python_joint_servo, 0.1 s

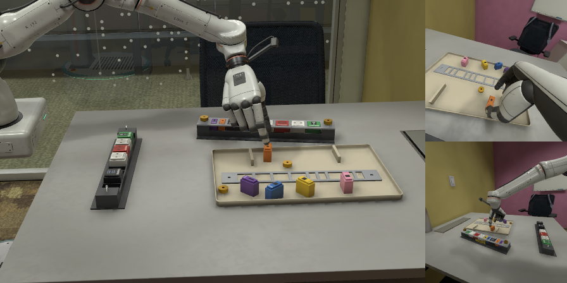R joints -1 54 63 -68 75 112, 831 -144 86, 34 -9 -93, -24 -97 0, 36, tips 21 27 176, 21 106 178, 9 62 106, -14 57 94, -31 55 84. Torso joints 451. Base. Camera 558 -1625 741, 8 91 -41, 100 -9 -2
arm.servo_j([-0.018, 0.934, 1.093, -1.188, 1.317, 1.959])
arm.gripper.move(0.036)
arm.move_thumb(0.021, 0.027, 0.176)
arm.move_index(0.021, 0.106, 0.178)
arm.move_middle(0.009, 0.062, 0.106)
arm.move_ring(-0.014, 0.057, 0.094)
arm.move_little(-0.031, 0.055, 0.084)
torso.move(0.451)
base.move(0.000, 0.000, 0.000)

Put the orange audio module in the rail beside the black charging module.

arm.servo_j([-0.016, 0.942, 1.121, -1.192, 1.258, 2.011])
arm.move_thumb(0.022, 0.026, 0.176)
arm.move_index(0.021, 0.107, 0.178)
arm.move_little(-0.030, 0.055, 0.084)
